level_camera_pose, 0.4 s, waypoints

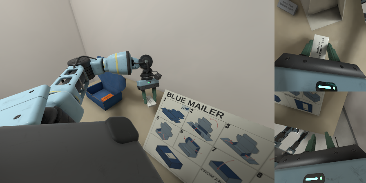R 308 215 -151, 16 97 20, 98 -12 -18, 31. L 73 344 388, 16 90 -41, -94 1 -35, 48. Base. Head 59 36. Camera 480, 0 59 81, 100 0 0
R577554212516597520598488482031 L518586347516590459406501465048 B500500500 E500500

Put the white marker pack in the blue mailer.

L504583345532589469430500429038
